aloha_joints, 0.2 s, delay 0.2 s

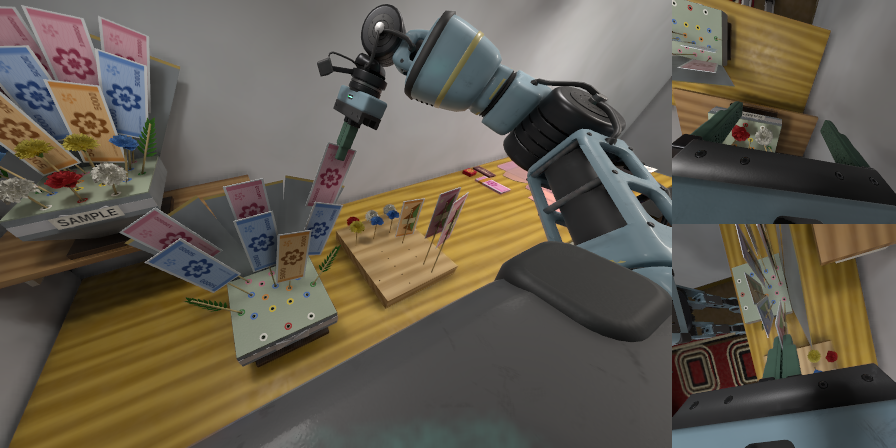R joints 114 46 -85 78 -62 94 -50, 502 -246 444, 0 40 -92, 100 -3 -1, 0. L joints 138 35 -107 53 -68 115 -162, 501 359 571, 0 1 -100, 1 100 1, 110. Torso joints 517. Base. Head -26 41. Camera 88 -36 650, 68 -33 -66, -43 -90 0
[2.401, 0.603, -1.866, 0.921, -1.185, 2.010, -2.832, 1.00, 1.989, 0.800, -1.486, 1.370, -1.086, 1.646, -0.870, 0.00, 0.517, 0.000, 0.000, 0.000, -0.449, 0.720]

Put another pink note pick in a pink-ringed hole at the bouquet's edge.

[2.400, 0.603, -1.866, 0.921, -1.185, 2.010, -2.832, 1.00, 1.972, 0.790, -1.481, 1.384, -1.090, 1.621, -0.878, 0.00, 0.517, 0.000, 0.000, 0.000, -0.448, 0.720]
